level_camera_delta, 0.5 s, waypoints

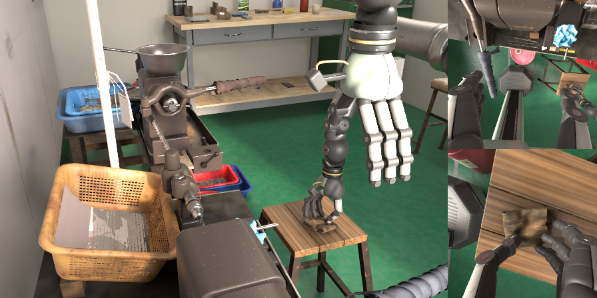R 312 758 1074, -6 99 -11, -66 4 75, 33, tips 0 -10 145, 23 60 147, 0 41 147, -23 30 147. L 193 261 544, 0 100 0, -31 0 95, 126, tips 0 76 145, 23 -74 147, 0 -74 147, -23 -74 147. Camera 1342, -1 43 90, 100 2 0

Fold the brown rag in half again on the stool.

R497506501500500500499t500500500i500500500m500500500r500500500 L500500500
